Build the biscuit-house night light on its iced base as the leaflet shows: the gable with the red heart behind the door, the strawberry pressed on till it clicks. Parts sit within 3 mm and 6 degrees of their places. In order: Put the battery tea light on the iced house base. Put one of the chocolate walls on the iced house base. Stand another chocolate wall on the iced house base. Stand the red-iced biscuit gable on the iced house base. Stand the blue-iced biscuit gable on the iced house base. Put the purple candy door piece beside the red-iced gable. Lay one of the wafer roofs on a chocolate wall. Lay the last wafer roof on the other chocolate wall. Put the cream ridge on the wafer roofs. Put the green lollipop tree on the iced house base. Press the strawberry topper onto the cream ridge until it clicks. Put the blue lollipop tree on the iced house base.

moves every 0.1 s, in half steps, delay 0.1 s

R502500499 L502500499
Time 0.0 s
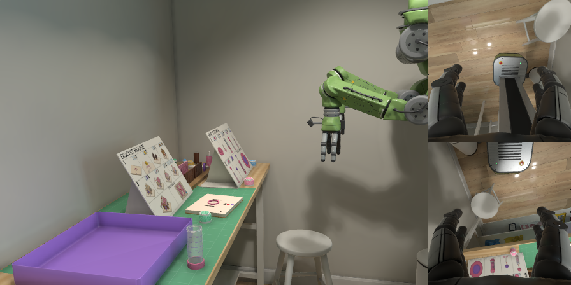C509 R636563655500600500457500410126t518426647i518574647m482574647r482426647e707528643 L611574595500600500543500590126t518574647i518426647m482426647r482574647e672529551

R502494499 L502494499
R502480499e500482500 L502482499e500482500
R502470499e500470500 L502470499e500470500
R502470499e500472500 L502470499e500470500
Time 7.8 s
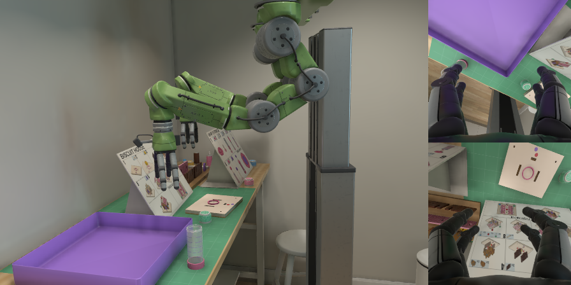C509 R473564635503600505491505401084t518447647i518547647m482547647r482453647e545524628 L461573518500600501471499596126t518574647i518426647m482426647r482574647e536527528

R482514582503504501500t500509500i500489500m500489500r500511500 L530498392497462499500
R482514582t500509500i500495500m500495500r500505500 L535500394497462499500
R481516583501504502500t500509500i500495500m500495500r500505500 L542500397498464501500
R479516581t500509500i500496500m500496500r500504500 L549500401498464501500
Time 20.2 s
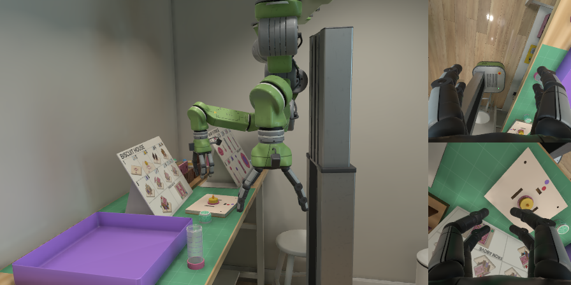C509 R485593624504600503542501409036t518474646i518526646m482526647r482474647e559539628 L532573456500600500400500506126t518574647i518426647m482426647r482574647e549528529

R459458594505472492500
R462460594505474492500
R466464597503474493500
R472470600502472496500
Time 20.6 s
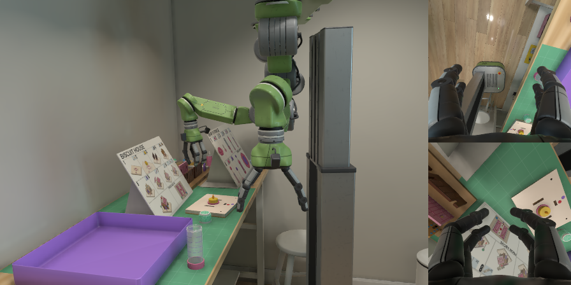C509 R476584644509599506559499419036t518474646i518526646m482526647r482474647e546533629 L532573456500600500400500506126t518574647i518426647m482426647r482574647e549528529

R480478604501472497500
R488488606500472500500
R494498607498472501500
R502508607498472504500
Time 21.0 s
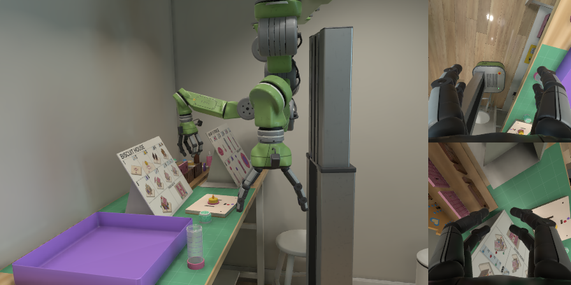C509 R472580665510599507574497433036t518474646i518526646m482526647r482474647e537529635 L531573456500600500400500506126t518574647i518426647m482426647r482574647e549528529

R507516606496474505500
R511524606496474505500
R515530604497474507500
R515536601497474507500
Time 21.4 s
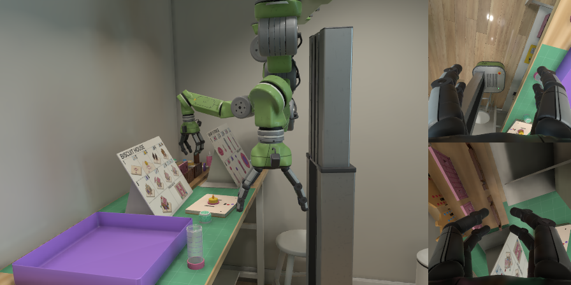C509 R472583687507600504586496449036t518474646i518526646m482526647r482474647e532528643 L531573456500600500400500506126t518574647i518426647m482426647r482574647e549528529

R515538597497474507500
R514542588497476507500
R513544574497480507500
R509536549499484506500
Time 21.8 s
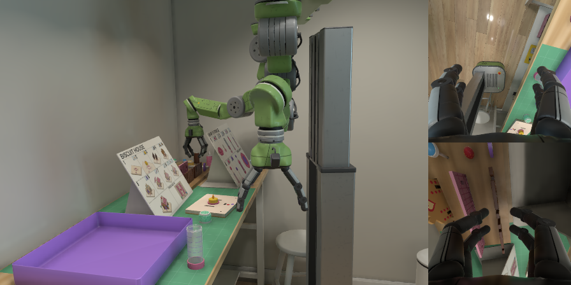C509 R475592708503600501594498466036t518474646i518526646m482526647r482474647e529528654 L531573456500600500400500506126t518574647i518426647m482426647r482574647e549528529

R507524526500490504500
R505512511
R501502502501498502500
hold
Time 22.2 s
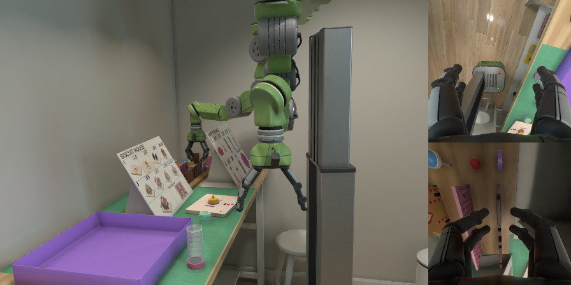C509 R476598715500600500596500473036t518474646i518526646m482526647r482474647e528529659 L531573457500600500400500506126t518574647i518426647m482426647r482574647e549528529

hold
hold
Re501484497
hold
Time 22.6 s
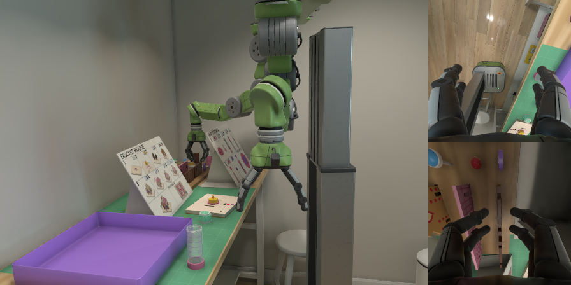C509 R476598715500600500596500474036t518474646i518526646m482526647r482474647e528529659 L531573456500600500400500506126t518574647i518426647m482426647r482574647e549528529

hold
R503506498t500504501i500496501m500494500r500506500
R503518498
R502530499t500505500i500495500
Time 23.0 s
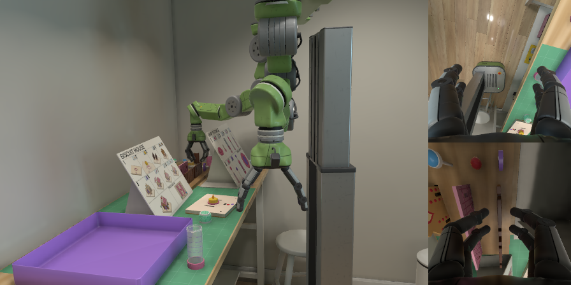C509 R476598715500600500596500474035t518475646i518526647m482525647r482475647e528528658 L531573456500600500400500506126t518574647i518426647m482426647r482574647e549528529

R502536499i500495499m500495499r500505499
R502530499i500497500m500499500r500501500
R502522499501500502500i500499500
R502510499m500501500
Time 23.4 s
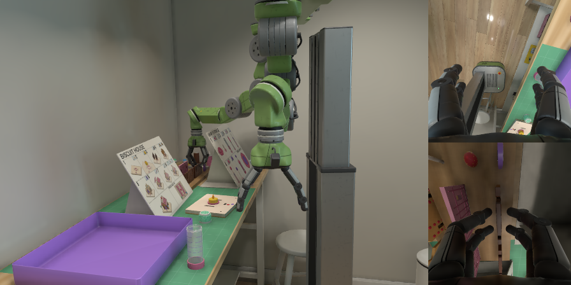C509 R476605715500600500596500474024t518480647i518520647m482519647r482481647e527530659 L531573456500600500400500506126t518574647i518426647m482426647r482574647e549528529

hold
hold
hold
hold
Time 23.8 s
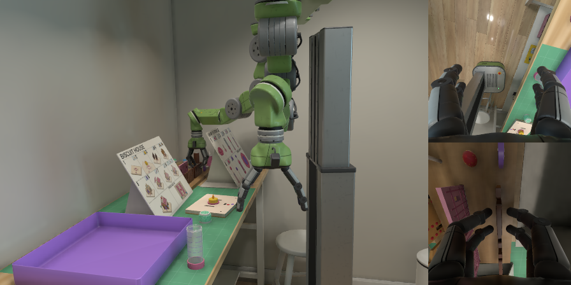C509 R476607715500600500596500474024t518480647i518520647m482520647r482480647e528530659 L531573456500600500400500506126t518574647i518426647m482426647r482574647e549528529

hold
R503498498
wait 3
Rt500505500i500495500m500495500r500506500
hold
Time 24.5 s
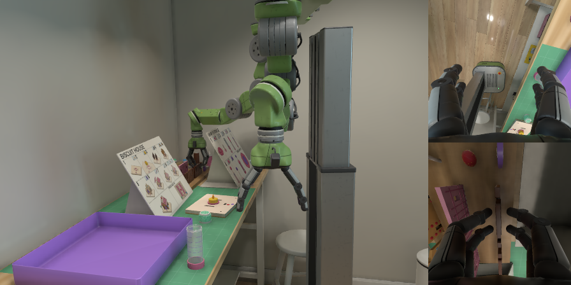C509 R476607715499600500596501474024t518480647i518520647m482520647r482480647e528530659 L531573456500600500400500506126t518574647i518426647m482426647r482574647e549528529

Rt500505500i500495500m500495500r500506500
Rt500505500i500495500m500495500r500506500
Rt500505500i500495500m500495500r500506500
Rt500505500i500495500m500495500r500506500
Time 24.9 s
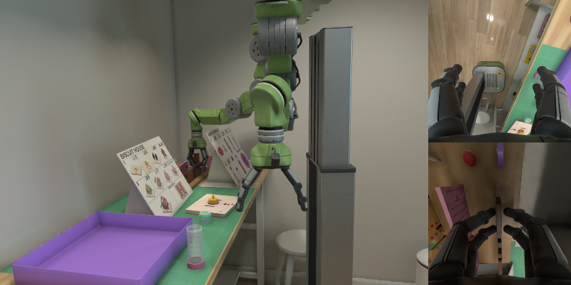C509 R476607715500600500596501474011t518487647i518514647m482514647r482488647e528530659 L531573456500600500400500506126t518574647i518426647m482426647r482574647e549528529

Rt500505500i500494500m500495500r500506500
Rt500501500i500499500m500499500r500502499
Rt500508496i500487494m500487494r500514493
Rt500516491i500475486m500475486r500525485
R502498499t500522487i500468480m500468480r500532479
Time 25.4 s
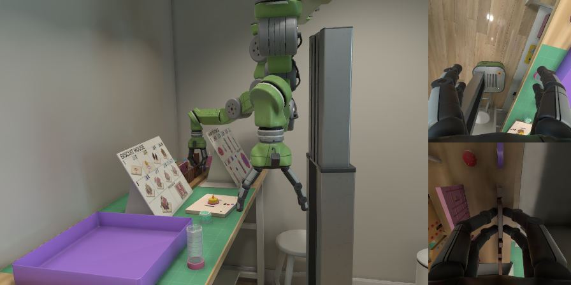C509 R476607715500600500596501474005t518491647i518511647m482511647r482491647e528530659 L531573456500600500400500506126t518574647i518426647m482426647r482574647e549528529

Rt500520488i500469481m500469481r500531480
R502490499r500530482
R502480499t500519489
R502464499502506499500
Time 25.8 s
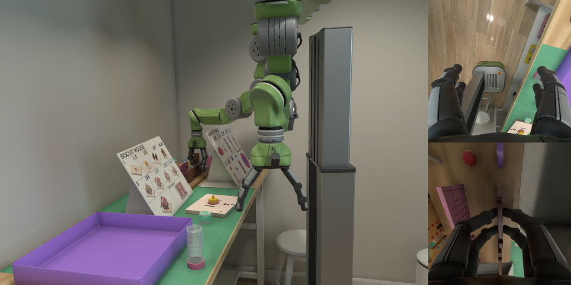C509 R476606715499600500596501474002t518492645i518510646m482510646r482492646e528530659 L531573456500600500400500506126t518574647i518426647m482426647r482574647e549528529

R501450497504514500500
R500440493504522500500
R499436487506530499500
R494438478507534496500
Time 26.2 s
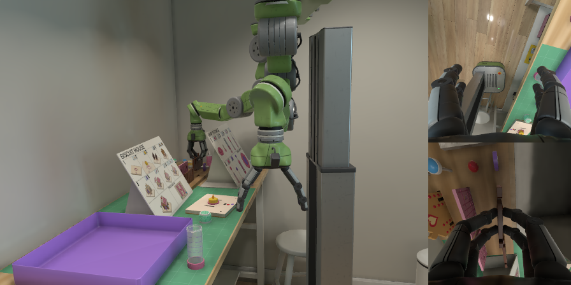C509 R476595714500600503593501462002t518492645i518510646m482510646r482492646e529529657 L531573456500600500400500506126t518574647i518426647m482426647r482574647e549528529

R489444467507536496500
R488452451505538497500
R491464433504538495500
R493474417505536492500
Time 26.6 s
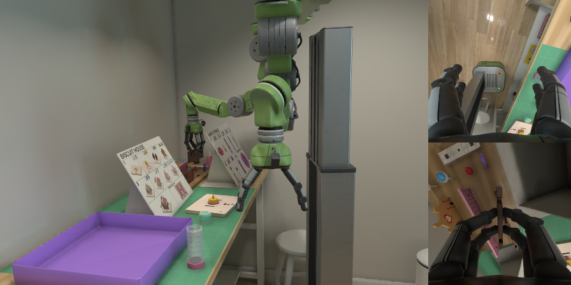C509 R474584706503600508579502439002t518492645i518510646m482510646r482492646e530527651 L531573456500600500400500506126t518574647i518426647m482426647r482574647e549528529

R495482409505536492500
R497486403505538492500
R498488398505538492500
R501492396505536492500
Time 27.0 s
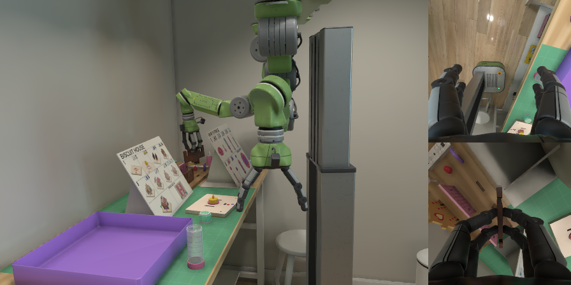C509 R472580687511599511560502420002t518492645i518510646m482510646r482492646e532528643 L531573456500600500400500506126t518574647i518426647m482426647r482574647e549528529

R506496395505536492500
R510500395506536494500
R517504395506538499500
R526508394504538502500
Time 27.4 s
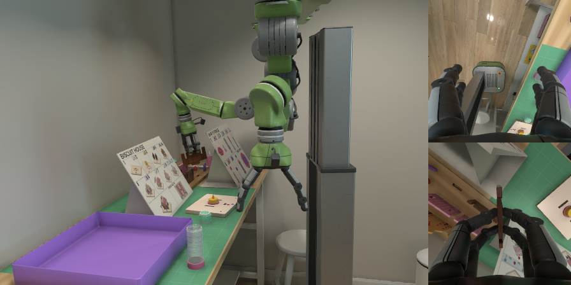C509 R474579664517598512537505407002t518492645i518510646m482510646r482492646e535529635 L531573456500600500400500506126t518574647i518426647m482426647r482574647e549528529

R535512396502538503500
R539516400500536504500e550508478 Le500502500
R546522403500536507500
R553526406499536510500
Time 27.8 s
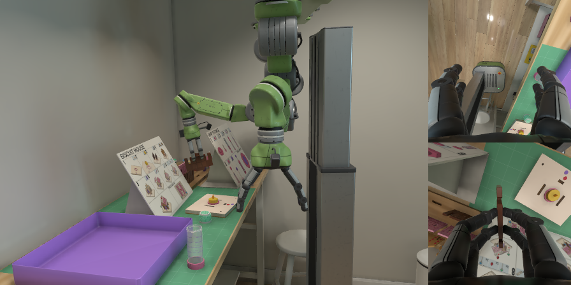C509 R480582643516598511510509401002t518492645i518510646m482510646r482492646e545531629 L531573456500600500400500506126t518574647i518426647m482426647r482574647e549528529

R556530411497536511500
R554534417496536512500
R554540424494536513500
R552546435494534513500
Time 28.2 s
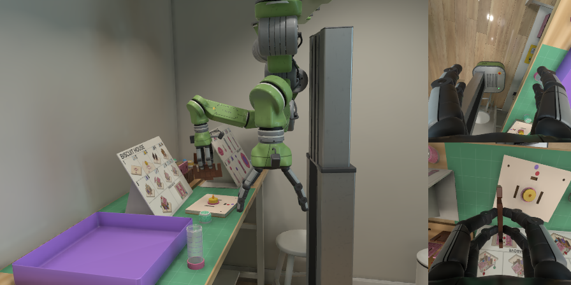C509 R491588624509599506483508402002t518492645i518510646m482510646r482492646e559538628 L532573456500600500400500506126t518574647i518426647m482426647r482574647e549528529

R544548449492530514500
R535542465493522511500
R522532479493516507500
R513520490493508504500
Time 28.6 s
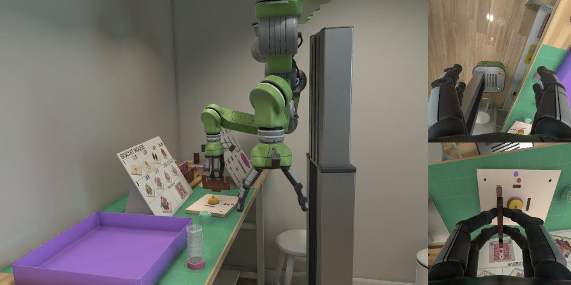C509 R499597614501600502464502407002t518492645i518510646m482510646r482492646e572545632 L532573456500600500400500506126t518574647i518426647m482426647r482574647e549528529

R505508497497504502500
hold
hold
hold
hold
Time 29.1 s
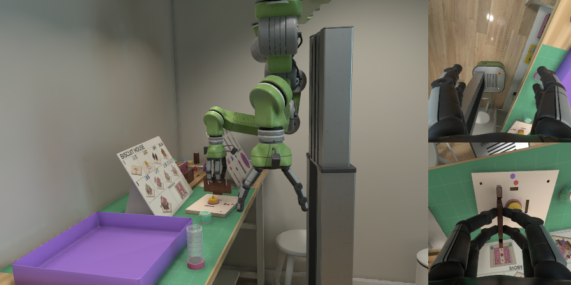C509 R500599613500600500461500408002t518492645i518510646m482510646r482492646e574545633 L532573456500600500400500506126t518574647i518426647m482426647r482574647e549528529

R499500503
R500502504
hold
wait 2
R498508501498498501500
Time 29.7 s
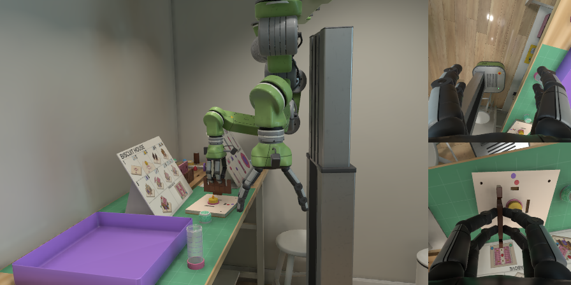C509 R500600614500600500461500408002t518492645i518510646m482510646r482492646e574545633 L532573456500600500400500506126t518574647i518426647m482426647r482574647e549528529

R497516502497498502500
R499522503497500502500
R499524503497500502500
R499522503
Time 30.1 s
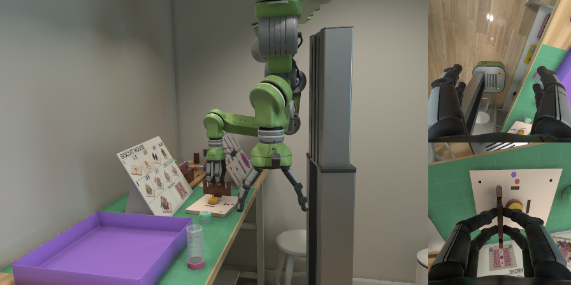C509 R500603614499600498462498408002t518492645i518510646m482510646r482492646e575546632 L532573456500600500400500506126t518574647i518426647m482426647r482574647e549528529

R501516502
R501514502
R500512500
R500506500
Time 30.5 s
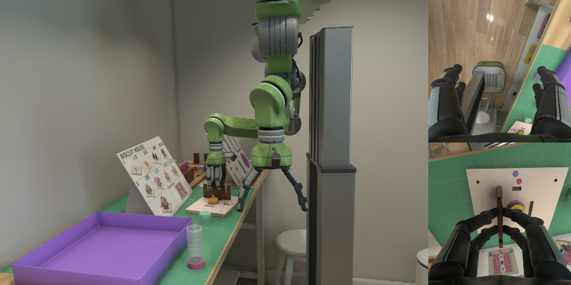C509 R500607614499600497462497408002t518492645i518510646m482510646r482492646e576546632 L532573456500600500400500506126t518574647i518426647m482426647r482574647e549528529

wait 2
Rt500510495i500483492m500483492r500516492
Rt500499500i500499500m500499500r500501500
Ri500501500m500501500r500499500
Rt500499500i500502500m500502500r500499500
Rt500499500i500502500m500502500r500499500
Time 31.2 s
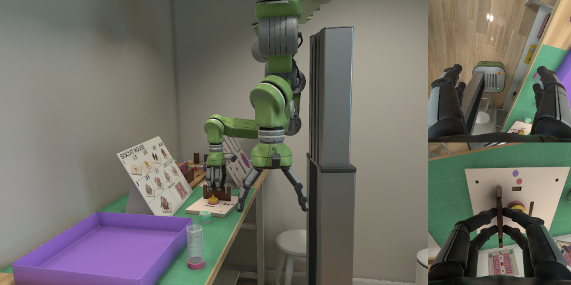C509 R499607614498600497462497408006t518490646i518512647m482512647r482490647e576546632 L532573456500600500400500506126t518574647i518426647m482426647r482574647e549528529

Rt500498500i500502500m500502500r500498500
Rt500491500i500508500m500508500r500490500
Ri500507500m500507500r500491500
Rm500505500
hold
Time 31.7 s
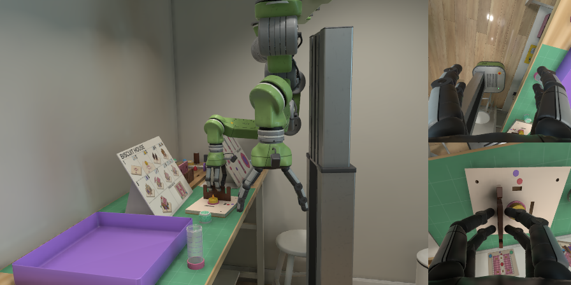C509 R499608614498600497462497408020t518483646i518518647m482518646r482483647e576546632 L532573456500600500400500506126t518574647i518426647m482426647r482574647e549528529

R501494502t500499501
R501480502
R498460501500496500500
R498438504500488500500
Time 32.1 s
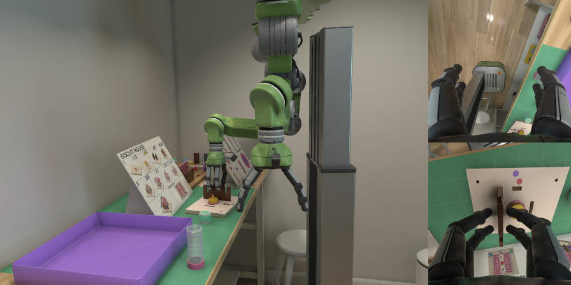C509 R499606614498600497462497408024t518480647i518520647m482520646r482480647e576546632 L532573456500600500400500506126t518574647i518426647m482426647r482574647e549528529

R491432512502478499500
R482440528502468499500
R467454546502462499500
R457466560503462498500
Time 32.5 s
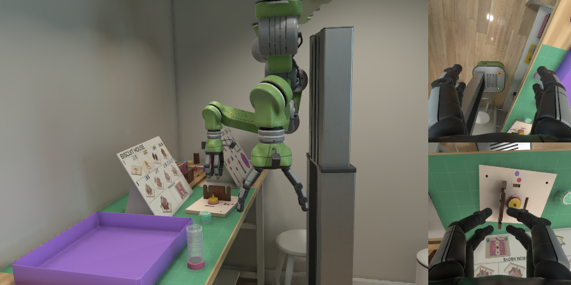C509 R497593617498600497476497403024t518480647i518520647m482520646r482480647e573544631 L532573456500600500400500506126t518574647i518426647m482426647r482574647e549528529

R453474569504462500500
R454478573503460501500
R457478576503460501500
R459476577503460501500
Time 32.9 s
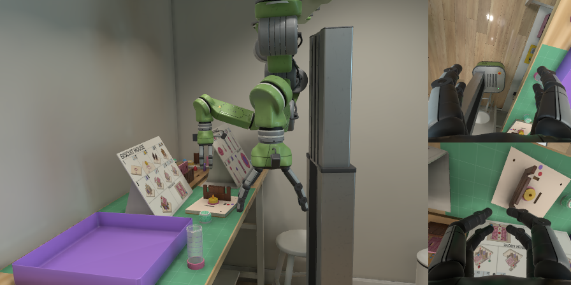C509 R488587631500600498505498400024t518480647i518520647m482520646r482480647e563541628 L532573456500600500400500506126t518574647i518426647m482426647r482574647e549528529

R461476578503460501500
R464476579503460501500
R467476579503460501500
R468474581503460501500
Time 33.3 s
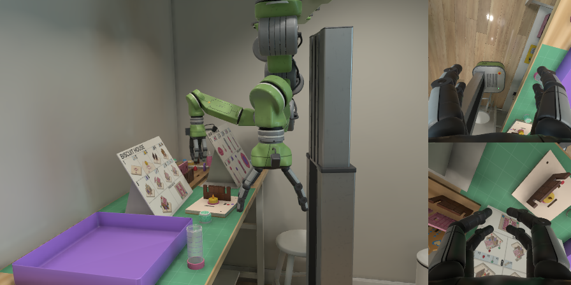C509 R479582647500600499534499406024t518480647i518520647m482520646r482480647e552538629 L532573456500600500400500506126t518574647i518426647m482426647r482574647e549528529

R471474582503462501500
R472476581503462501500
R475484574501460502500
R479498565501460502500
